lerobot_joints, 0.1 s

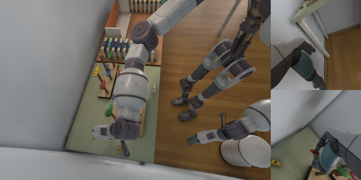R joints 82 -8 -86 58 23 -91 79, 790 217 887, 2 -26 -97, 97 -24 9, 2, tips 24 41 133, 27 71 135, 9 55 79. L joints -32 13 18 121 30 -41 -13, 249 382 652, 0 0 -100, -100 0 0, 119, tips 21 14 152, 30 -130 154, 6 -130 154. Torso joints 530. Base. Camera 621 402 1627, -6 -46 -89, -96 28 -8
{"right_j1.pos": 82.0, "right_j2.pos": -8.5, "right_j3.pos": -86.4, "right_j4.pos": 57.9, "right_j5.pos": 23.1, "right_j6.pos": -90.6, "right_j7.pos": 79.1, "right_grip.pos": 1, "right_thumb_x.pos": 24.0, "right_thumb_y.pos": 41.2, "right_thumb_z.pos": 132.8, "right_index_x.pos": 27.4, "right_index_y.pos": 71.2, "right_index_z.pos": 135.5, "right_middle_x.pos": 9.0, "right_middle_y.pos": 55.1, "right_middle_z.pos": 79.3, "left_j1.pos": -32.1, "left_j2.pos": 12.6, "left_j3.pos": 18.0, "left_j4.pos": 121.1, "left_j5.pos": 30.1, "left_j6.pos": -41.0, "left_j7.pos": -12.9, "left_grip.pos": 100, "left_thumb_x.pos": 21.4, "left_thumb_y.pos": 13.6, "left_thumb_z.pos": 151.9, "left_index_x.pos": 29.9, "left_index_y.pos": -129.6, "left_index_z.pos": 153.6, "left_middle_x.pos": 5.8, "left_middle_y.pos": -130.2, "left_middle_z.pos": 154.5, "t1.pos": 530.4, "forward.pos": 0.0, "left.pos": 0.0, "turn_left.pos": 0.0}

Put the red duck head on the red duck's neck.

{"right_j1.pos": 85.0, "right_j2.pos": -6.8, "right_j3.pos": -84.9, "right_j4.pos": 62.3, "right_j5.pos": 25.6, "right_j6.pos": -94.8, "right_j7.pos": 77.7, "right_grip.pos": 0, "right_thumb_x.pos": 25.2, "right_thumb_y.pos": 46.3, "right_thumb_z.pos": 130.8, "right_index_x.pos": 28.1, "right_index_y.pos": 66.0, "right_index_z.pos": 133.0, "right_middle_x.pos": 9.0, "right_middle_y.pos": 55.5, "right_middle_z.pos": 78.9, "left_j1.pos": -32.2, "left_j2.pos": 12.5, "left_j3.pos": 18.0, "left_j4.pos": 121.0, "left_j5.pos": 30.0, "left_j6.pos": -41.1, "left_j7.pos": -12.9, "left_grip.pos": 100, "left_thumb_x.pos": 21.4, "left_thumb_y.pos": 13.5, "left_thumb_z.pos": 151.9, "left_index_x.pos": 30.0, "left_index_y.pos": -129.5, "left_index_z.pos": 153.6, "left_middle_x.pos": 5.8, "left_middle_y.pos": -130.1, "left_middle_z.pos": 154.5, "t1.pos": 531.5, "forward.pos": -0.1, "left.pos": -0.1, "turn_left.pos": 0.0}
